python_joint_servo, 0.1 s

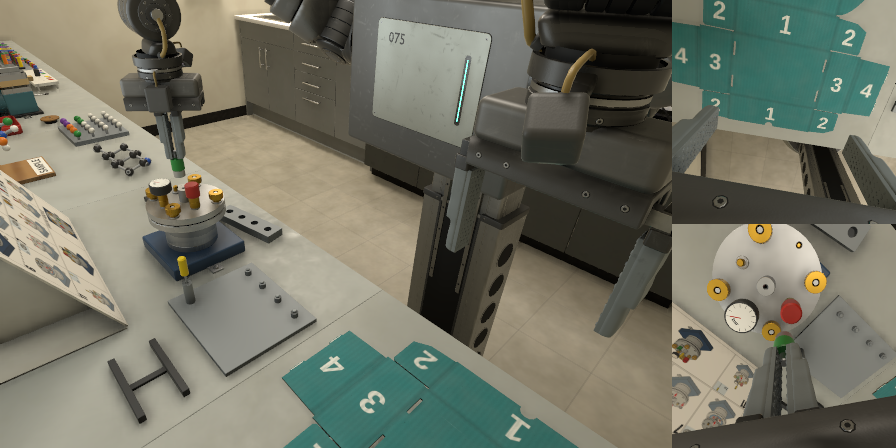R joints 127 32 -118 118 -69 24 116, 467 -234 238, 1 1 -100, -83 56 0, 6. L joints -26 139 40 121 -67 37 157, 424 346 323, 0 0 -100, 0 -100 0, 110. Torso joints 752. Base. Camera 696 438 517, -56 -63 -53, -76 65 3
right.servo_j([2.217, 0.566, -2.055, 2.063, -1.211, 0.415, 2.032])
right.gripper.move(0.006)
left.servo_j([-0.457, 2.429, 0.703, 2.105, -1.171, 0.652, 2.737])
left.gripper.move(0.110)
torso.move(0.752)
base.move(0.000, 0.000, 0.000)

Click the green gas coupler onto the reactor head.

right.servo_j([2.271, 0.694, -2.112, 2.094, -1.254, 0.421, 1.878])
right.gripper.move(0.000)
left.servo_j([-0.457, 2.431, 0.704, 2.102, -1.172, 0.653, 2.736])
